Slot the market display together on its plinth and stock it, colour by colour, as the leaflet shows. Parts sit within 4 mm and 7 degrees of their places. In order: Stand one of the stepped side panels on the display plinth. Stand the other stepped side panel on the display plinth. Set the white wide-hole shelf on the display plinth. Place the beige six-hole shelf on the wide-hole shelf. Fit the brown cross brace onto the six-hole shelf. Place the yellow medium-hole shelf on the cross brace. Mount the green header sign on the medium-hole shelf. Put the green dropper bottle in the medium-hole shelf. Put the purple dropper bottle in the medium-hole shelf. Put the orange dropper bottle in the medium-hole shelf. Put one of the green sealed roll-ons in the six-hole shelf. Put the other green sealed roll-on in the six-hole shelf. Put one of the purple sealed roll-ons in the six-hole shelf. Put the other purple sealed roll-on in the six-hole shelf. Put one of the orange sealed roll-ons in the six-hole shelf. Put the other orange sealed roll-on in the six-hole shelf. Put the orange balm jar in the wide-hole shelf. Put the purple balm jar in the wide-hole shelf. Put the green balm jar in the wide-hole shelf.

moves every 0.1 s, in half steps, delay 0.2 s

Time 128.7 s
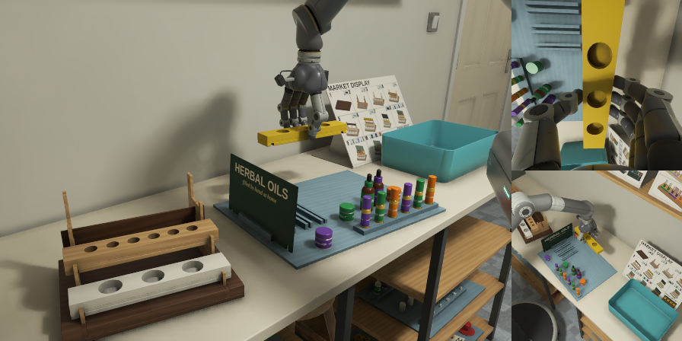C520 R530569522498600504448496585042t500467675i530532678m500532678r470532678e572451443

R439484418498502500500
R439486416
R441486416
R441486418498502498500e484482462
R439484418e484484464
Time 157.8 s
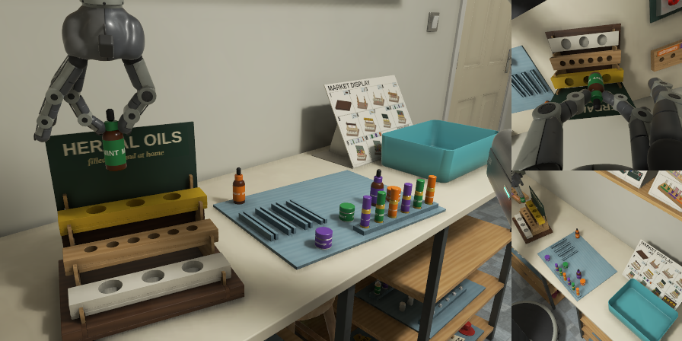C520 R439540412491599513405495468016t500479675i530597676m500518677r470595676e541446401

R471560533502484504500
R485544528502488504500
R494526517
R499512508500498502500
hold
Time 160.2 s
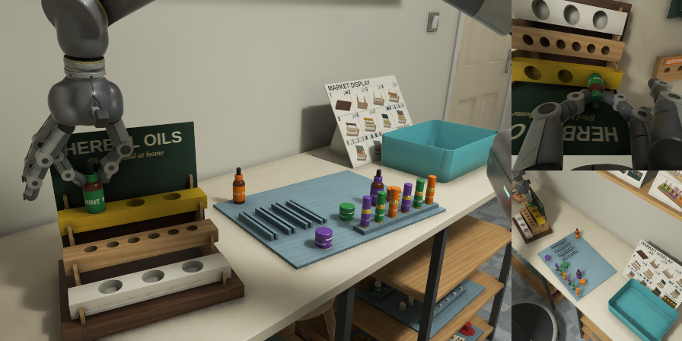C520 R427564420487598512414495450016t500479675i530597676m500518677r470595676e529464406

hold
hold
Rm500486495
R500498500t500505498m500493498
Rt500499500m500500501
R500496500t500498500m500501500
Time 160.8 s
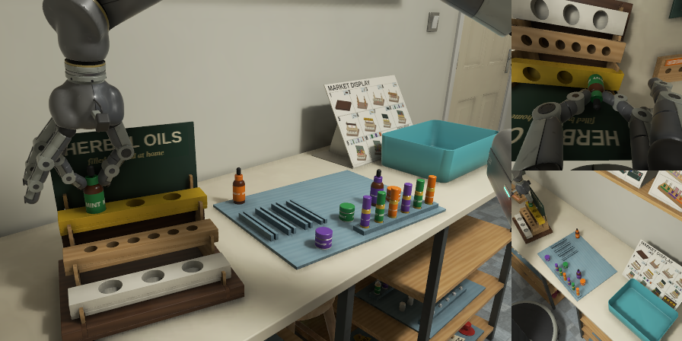C520 R427565420487598512414495450016t500479675i530597676m500518677r470595676e529464406

R500494500t500497500m500503499
R500486500t500496500m500504499
R500472500t500495500i500509495m500505500r500510495
R500458500i500516490r500517491
R502446500i500517490m500503500r500517490e512482501
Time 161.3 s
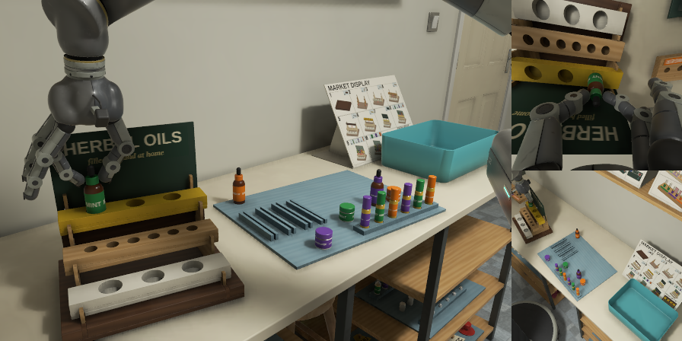C520 R427563420487598512414495450024t500475676i530597676m500522677r470595676e529464406

R506440503t500499500i500516489m500502500r500516489e516478502
R517436510i500514490r500513490e522468502
R538438520i500510492r500511491e541452508
R562446533r500507494
R579460544i500503497
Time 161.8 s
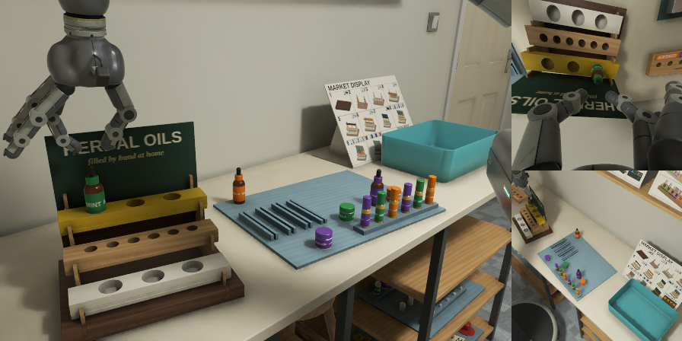C520 R429549421487598512414495449030t500472676i530618663m500526678r470617663e534457406

R588476549r500502498
R590488549
R592494548
R592500548
R592504550
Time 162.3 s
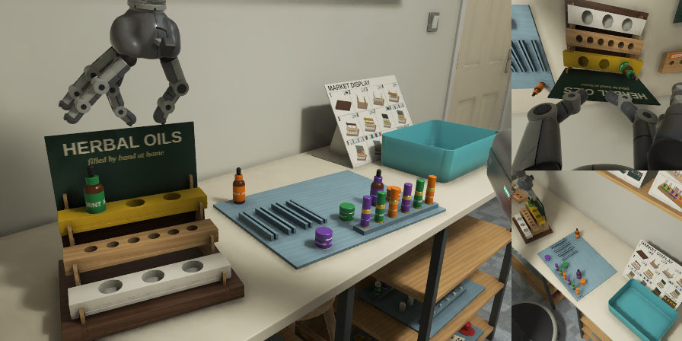C520 R452539433486598512414494449031t500472676i530624657m500526678r470624657e552440411

R590506551
R590508549
R590510547
R590512549
R590512549
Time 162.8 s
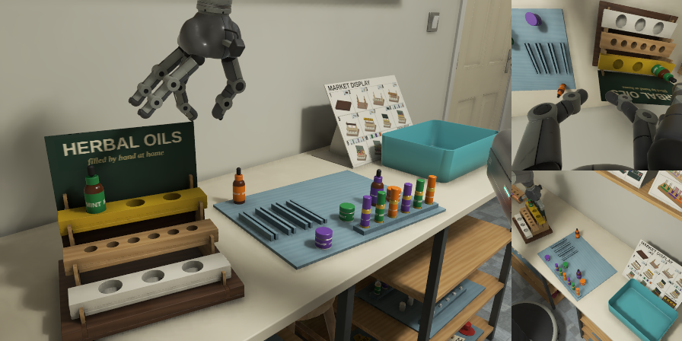C520 R475541446486598512414494449031t500472676i530625657m500526678r470624657e570430412

R590514549
R590514549
R590512549
R590512549
R590514549
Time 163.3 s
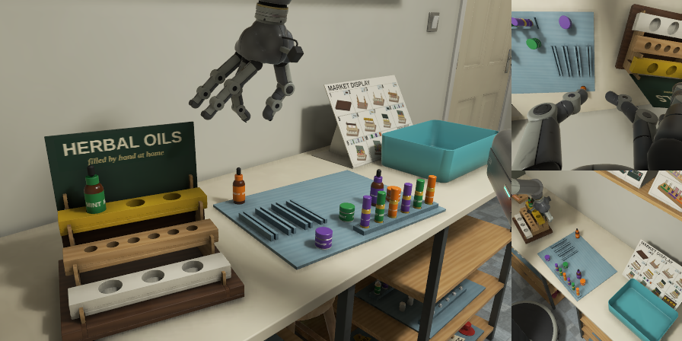C520 R503545461486598512414494449031t500472676i530625657m500526678r470624657e584425411

R590514549
R590514549
R590514549e535498508
R590516549
R590520549
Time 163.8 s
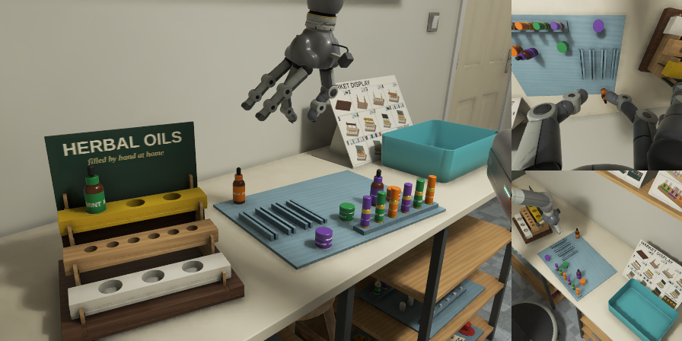C520 R525548473486598512414494449031t500472676i530625657m500526678r470624657e594422411

R588522549
R588526547
R588530547
R585534545
R581540545
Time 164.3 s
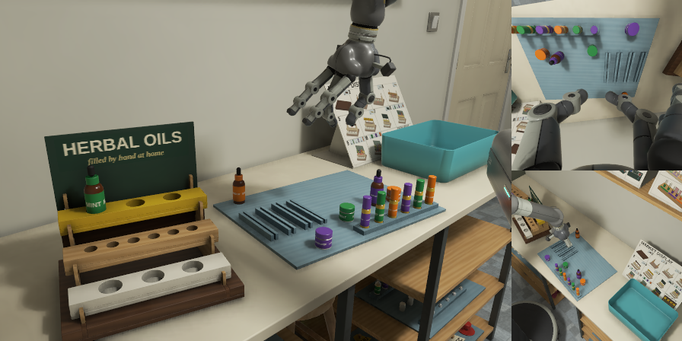C520 R552555488487598512414494449031t500472676i530625657m500526678r470624657e602423415

R579550542
R573558540
R562568533
R549576525
R530568515
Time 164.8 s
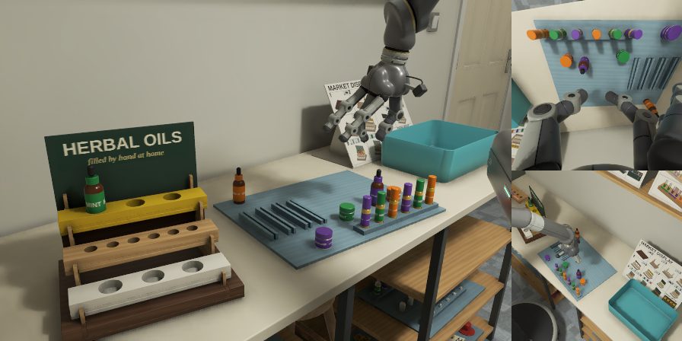C520 R574568500487598512414494450031t500472676i530625657m500526678r470624657e610429427

R513554507
R502534502
R500516500
R500506500
hold
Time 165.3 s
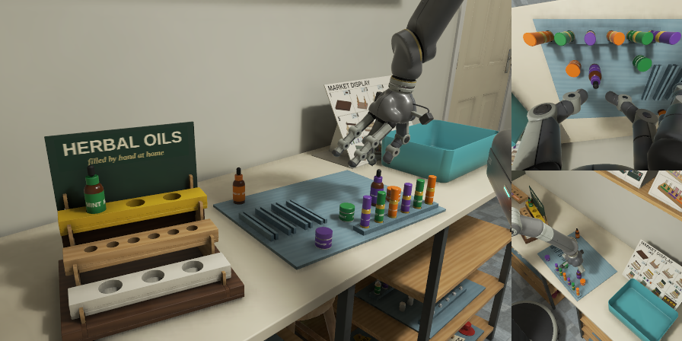C520 R579583503487598512414494450031t500472676i530625657m500526678r470624657e613437439

hold
hold
R500510498
R500524498
R500538500
R500546500
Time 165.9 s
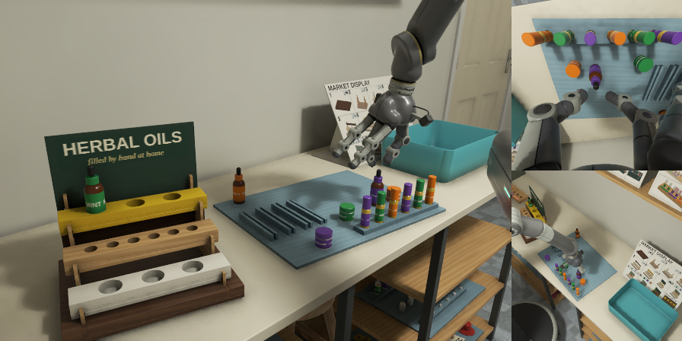C520 R579584503487598512414495450031t500472676i530625657m500526678r470624657e613438440

R500542500
R502532500
R502520500
R500510498
R498504498
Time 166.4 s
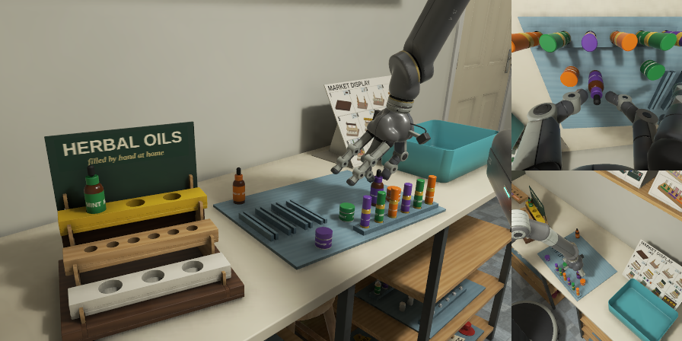C520 R579594503487598512414495450031t500472676i530625657m500526678r470624657e611444446

hold
R500500500
hold
Rt500504500m500497500
Rt500505500m500496500
hold
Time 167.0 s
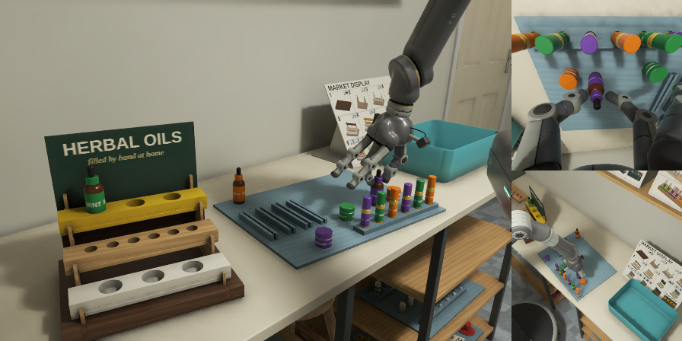C520 R579597503487598512414495450031t500472676i530625657m500526678r470624657e611445447

Rt500505500m500496500
Rt500505500m500496500
Rt500505500m500496500
Rt500501500m500501500
Rt500503499i500498502m500494498r500498502
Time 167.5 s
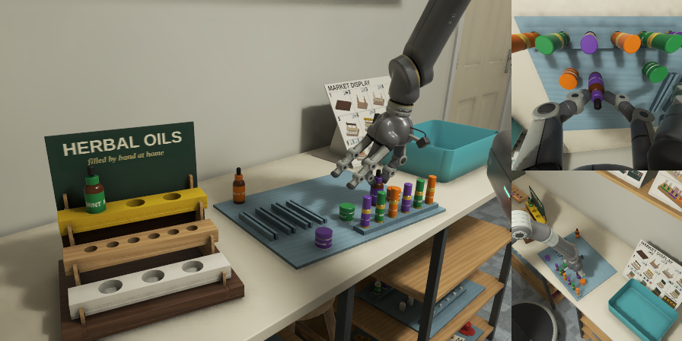C520 R579597503487598512414495450019t500478676i530625657m500521678r470624657e611445447

Rt500507497i500493506m500487495r500496504
Rt500511496m500482493r500493506
R500496500i500492506r500492506
R500484500t500511496i500492506m500483494r500492506
R498468498i500492506r500492506
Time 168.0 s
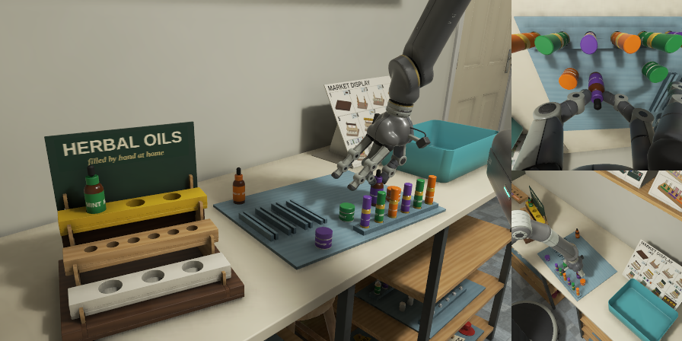C520 R579597503487598512414495450016t500479676i530620661m500519677r470621660e611445447

R489444491i500492505r500492505
R476428484i500492505r500492505
R457424473i500492505r500492505
R439432460i500492505r500492505
R429442453i500492505r500492505
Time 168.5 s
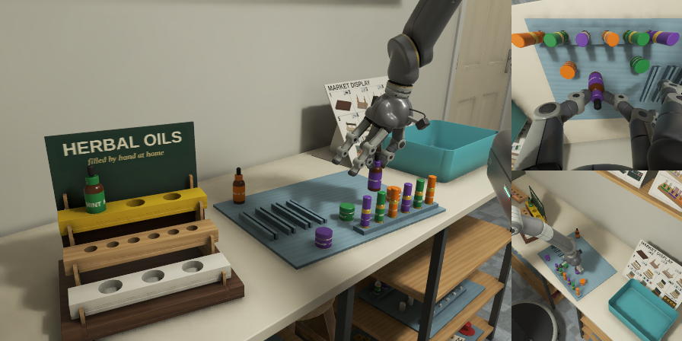C520 R577585501487598513414495450016t500480676i530608669m500519677r470609669e611438439

R422452450i500493504r500491504
R420462448
R418468447i500498501r500495502
R416474445
R416476445
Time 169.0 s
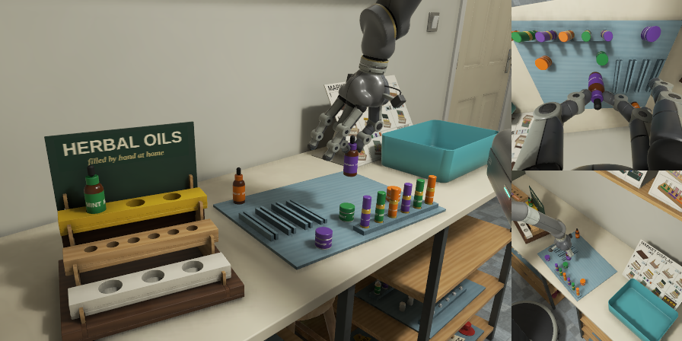C520 R557570488487598513414495450016t500480676i530598675m500519677r470596675e602428425

R416478445
R414478445
R414478445
R414476445
R416478445500498502500
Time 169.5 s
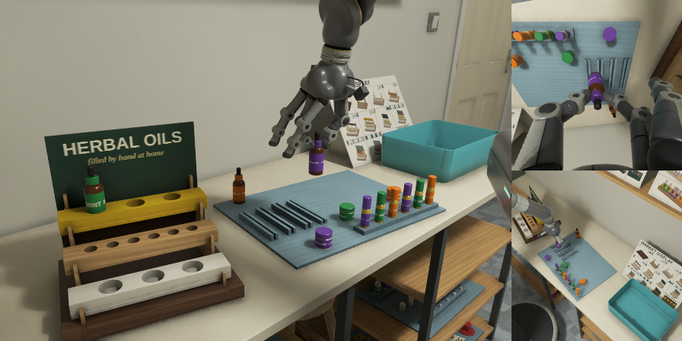C520 R531563471487598512414495450016t500480676i530597676m500519677r470595676e592425415

R416478445
R416478445
R414478445
R414478445
R415478443
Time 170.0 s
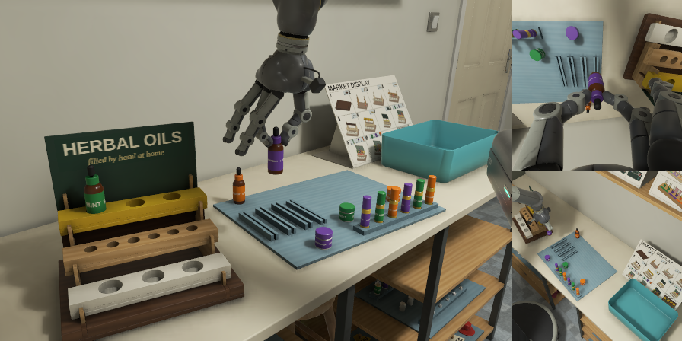C520 R508557456487598513414495449016t500480676i530597676m500519677r470595676e583424410

R416478445
R416478445
R414478445
R414480445
R414482447
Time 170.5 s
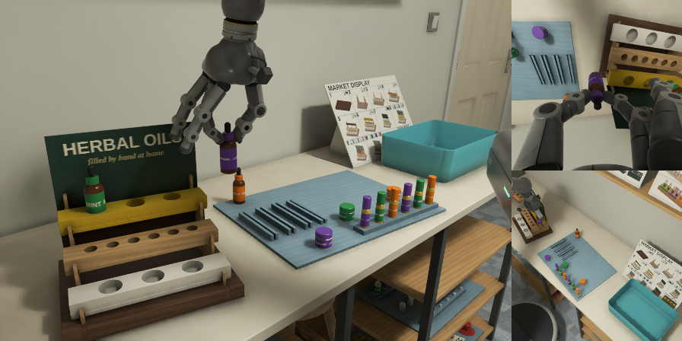C520 R484551440487598512414495449016t500480676i530597676m500519677r470595676e573427407

R412488449
R408496454e440536503
R405506462
R411522479
R423536494500498502500
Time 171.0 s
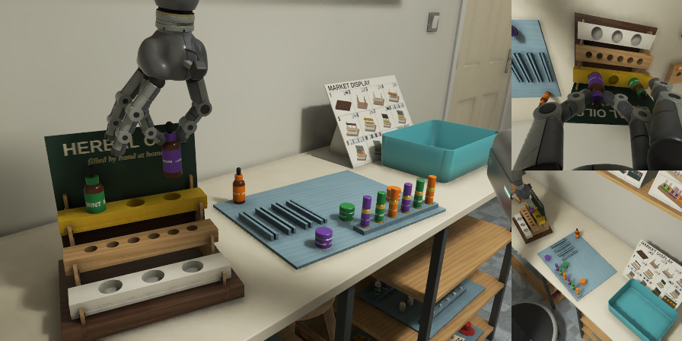C520 R462547427487598512414495449016t500480676i530597676m500519677r470595676e558434405

R447544510
R468542518
R486528516
R497514508
R502506504
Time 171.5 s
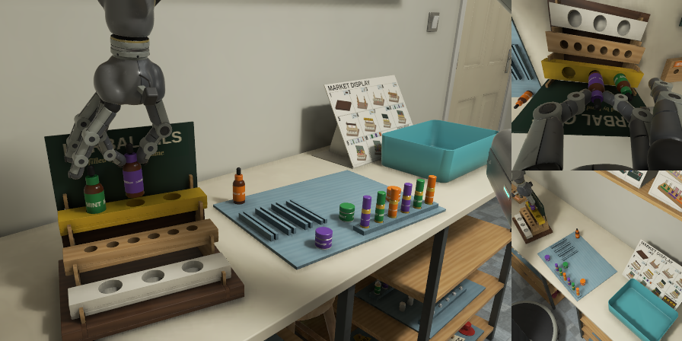C520 R443558426487598512414495449016t500480676i530597676m500519677r470595676e542448407

R502502502
hold
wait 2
R500500500
R500502502
R500506502498500500500
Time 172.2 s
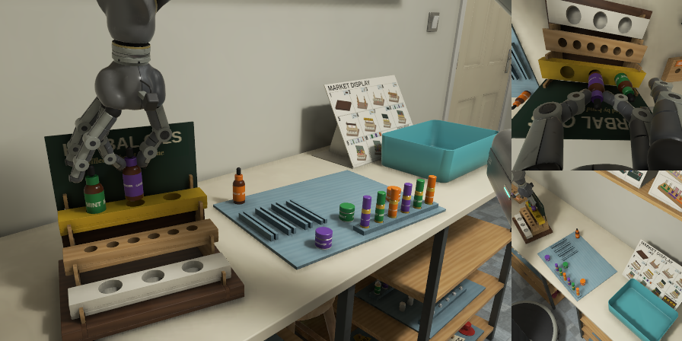C520 R443559427486598512415494448016t500480676i530597676m500519677r470595676e542449408

R500510502
R500512500
R500510500
R502510500
R502510500
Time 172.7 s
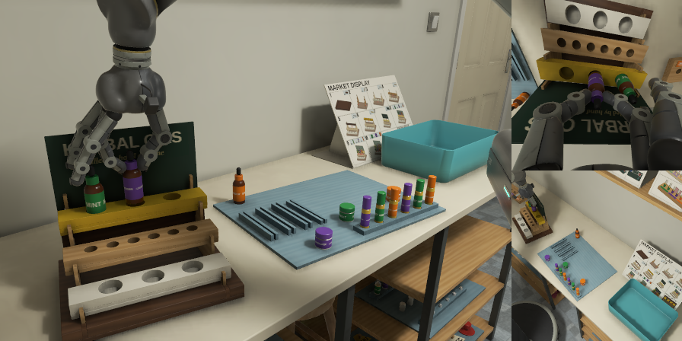C520 R443561427486598511415494448016t500480676i530597676m500519677r470595676e541450409

R500510500
R500508500
R500506500
R500506500
R500504500
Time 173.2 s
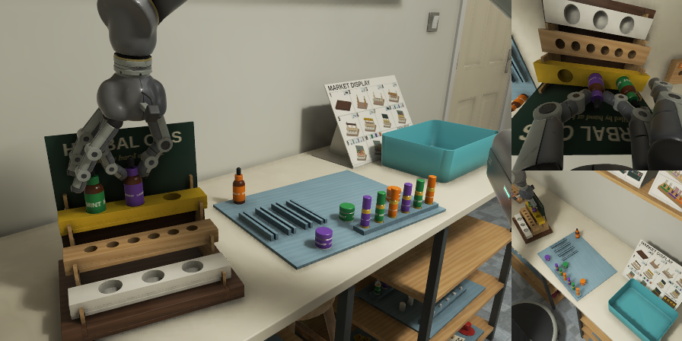C520 R443564427486598512415494448016t500480676i530597676m500519677r470595676e540451409

R500502500
hold
hold
Rt500508497i500499500m500488496
R500498500t500503499i500499500m500496499
R500496500t500499500i500501500m500501500
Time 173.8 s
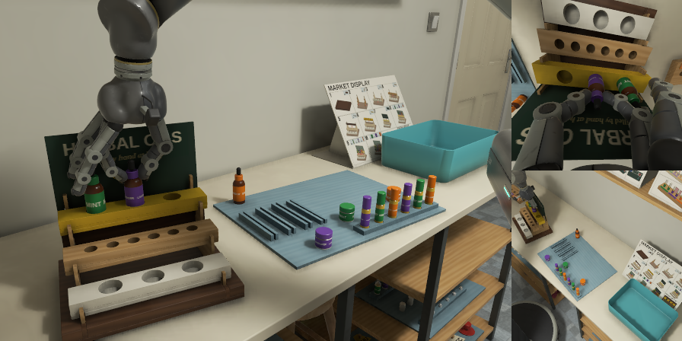C520 R443565427486598512415494448016t500480676i530597676m500519677r470595676e540451409

R500494500t500498500i500501500m500502500
R500484500t500496500m500503500
R500472500t500495500m500503500
R502458500t500494500i500513492m500504500r500514493
R502446500i500515491r500517491
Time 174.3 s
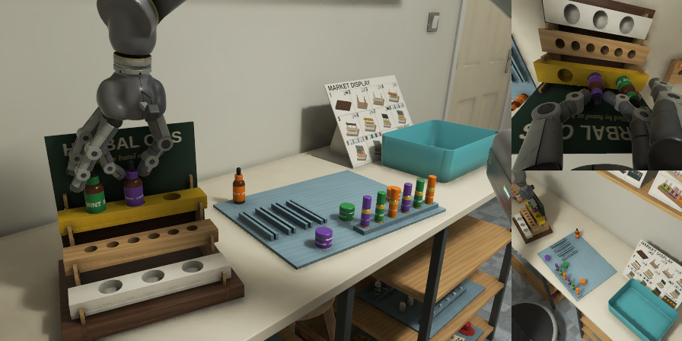C520 R443563427486598512415494448021t500477676i530598676m500522678r470595676e540451409

R502438502i500516490r500521488
R505430508502498500500t500499500i500515489r500517488
R515422525502496502500i500513490m500501500r500513490
R525420542504494502500
R537436562504494502500
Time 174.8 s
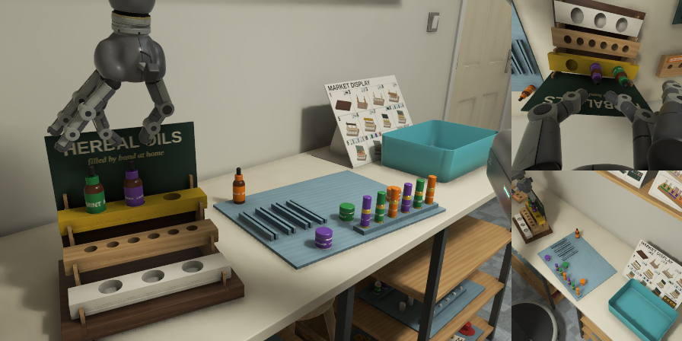C520 R444548428486598512415494448030t500472676i530614665m500525678r470617664e545445407

R545458578504494502500i500502498r500505496
R552482585502494502500r500505496
R554496589502494502500
R552506589504494502500i500502498r500501499
R550514589504496502500i500503497r500501499e534496537
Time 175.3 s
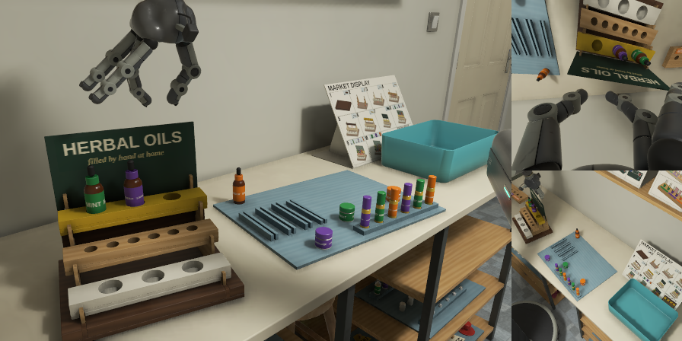C520 R455533448482597514419493442031t500472676i530623659m500526678r470624658e557437411

R552522587502496502500e532502539
R552526587502496502500
R552532585504496502500
R549536583504494504500
R549544581502494504500
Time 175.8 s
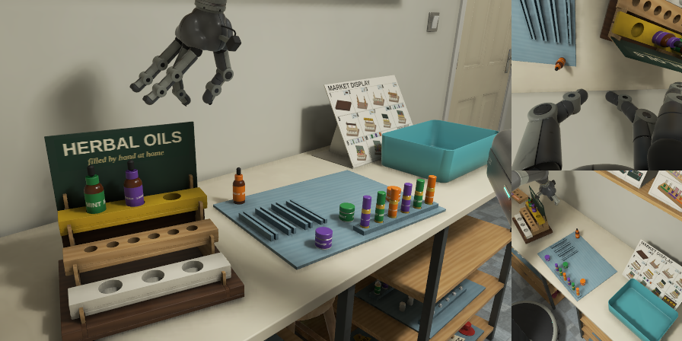C520 R469539473479596516422494438031t500472676i530622659m500526678r470623659e566436420

R547550579502496502500
R542558572504496502500
R537566566504494504500
R535576559504494504500
R531584549504496504500
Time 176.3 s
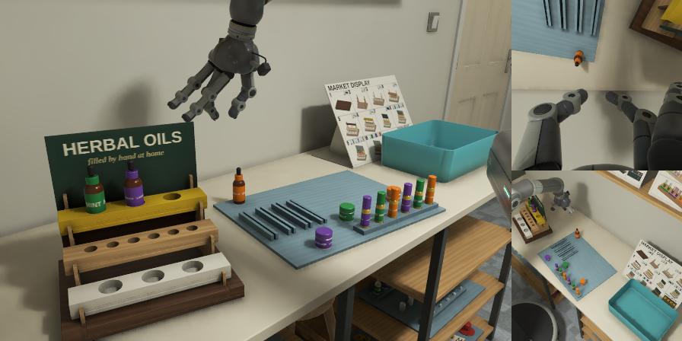C520 R481551493477596518425494434031t500472676i530622659m500526678r470623659e571441431

R522590536504496504500
R515590525504496502500
R509578513504496502500
R502560504
R502536500502498502500
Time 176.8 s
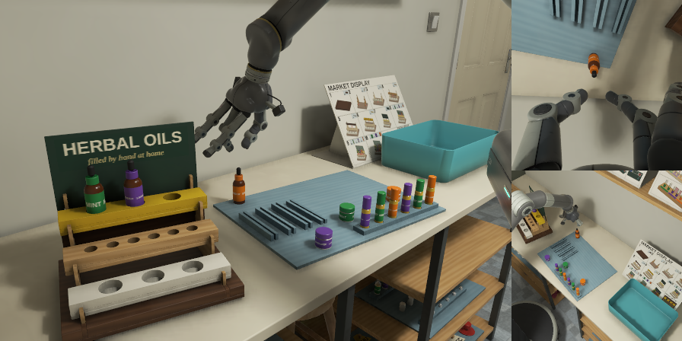C520 R488574505474594519428494431031t500472676i530622659m500526678r470623659e571452443

R500518498
hold
hold
hold
R500500500
R500502500
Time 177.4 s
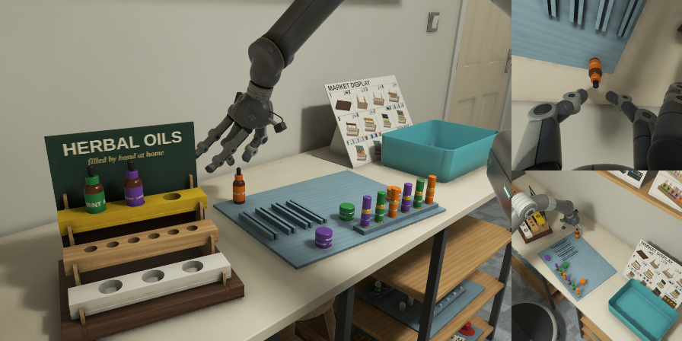C520 R488584506472594520430494429031t500472676i530622659m500526678r470623659e569456446

R500512500
R500524500
R500538500
R500546498
R500540498
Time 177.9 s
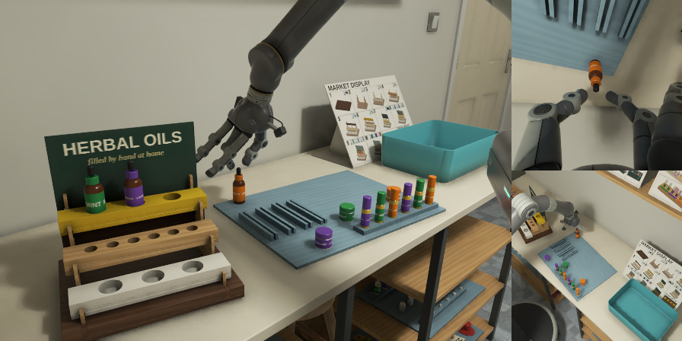C520 R488587506472594520430494429031t500472676i530622659m500526678r470623659e569458447

R500530500
R500518502
R502512500
hold
R500502498
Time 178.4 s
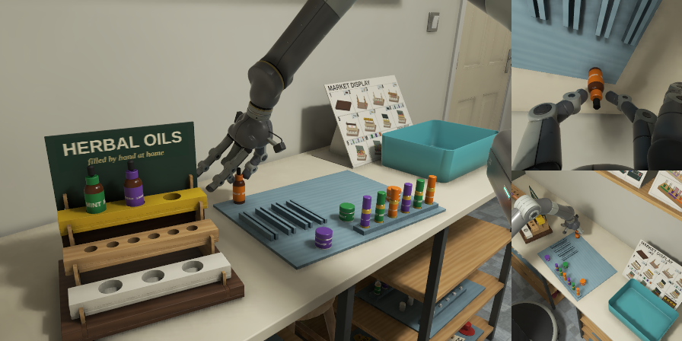C520 R488596506472594520430494429031t500472676i530622659m500526678r470623659e566463449

hold
hold
R500498500t500504500i500502498m500496500
Rt500505500m500495500
Rt500505500m500495500
Rt500505500i500503497m500495500
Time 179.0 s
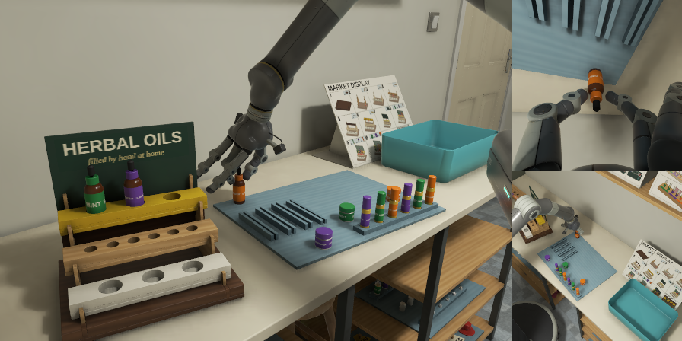C520 R488597506472594520430494429030t500472676i530622659m500526678r470623659e565464449

Rt500505500m500495500
Rt500505500m500495500
Rt500502499m500497499
Rt500505498i500502499m500490496r500499501
Rt500509496i500498502m500484493r500495504
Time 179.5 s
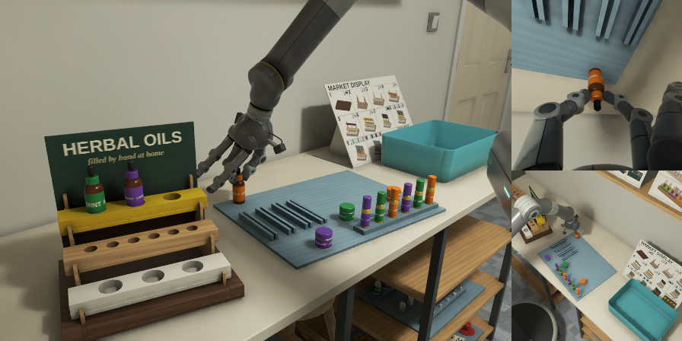C520 R488596506472594520430494429018t500478676i530621661m500520679r470623659e565463449

Rt500511496i500493505m500482493r500491507
R500496500t500512495i500492506r500491507
R500484500t500512496i500492506r500492506
R500468500i500492505r500492505
R500444498i500492505r500492505
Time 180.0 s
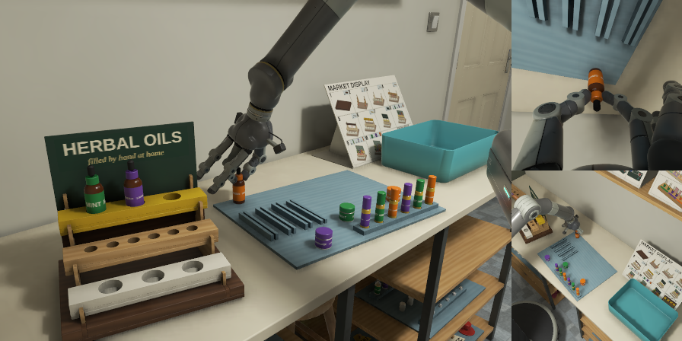C520 R488596506472594520430494429016t500479676i530615665m500518678r470614665e565463449

R500424496t500511496i500492505r500492505
R497408492500498500500i500492505r500492505
R495402487i500492505r500493504
R492400481
R489400475500498500500
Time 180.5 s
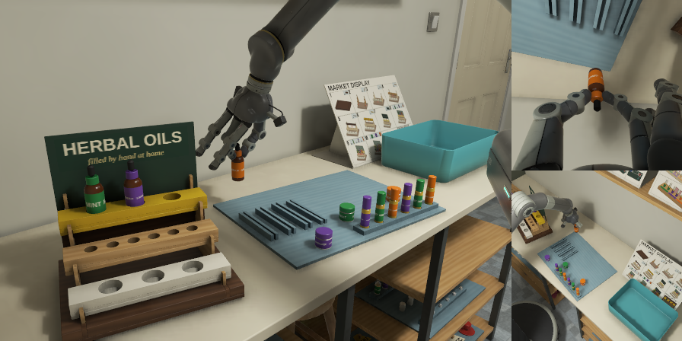C520 R488577504472594520430494429016t500479676i530603673m500518678r470603673e570454445

R487402469i500499500r500498501
R484406464
R481412454498498498500
R478416448i500498501r500498500
R475420440500498500500
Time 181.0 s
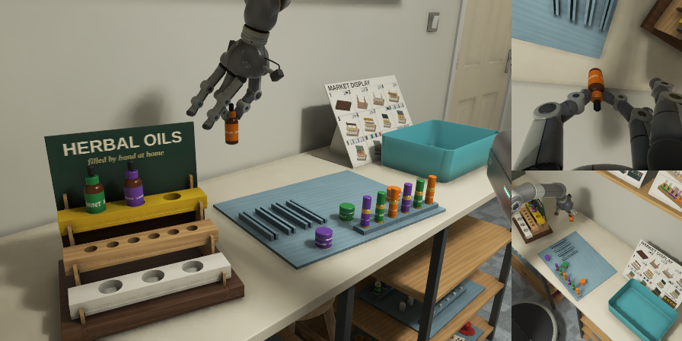C520 R485550496471594520431495428016t500479676i530598675m500518678r470599675e576440433

R473426435500498500500i500497501r500498501
R470434429r500498501
R468440425500498498500
R467446421
R465452417498498500500
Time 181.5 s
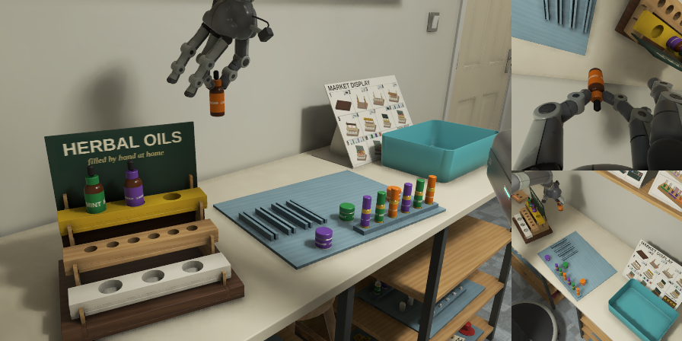C520 R478531480471594520432495427016t500479676i530595676m500518678r470596676e578431420

R462462414
R462474412500498500500
R462496410500496500500
R464518411e484500486
R468546425500498500500
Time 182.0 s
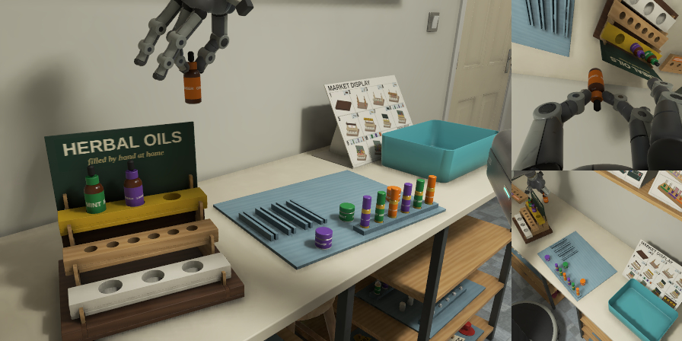C520 R467519454471594519434495425016t500479676i530595676m500518678r470595676e577426409

R473570439500496500500
R481586456
R489594469
R494596481498498502500
R497592490
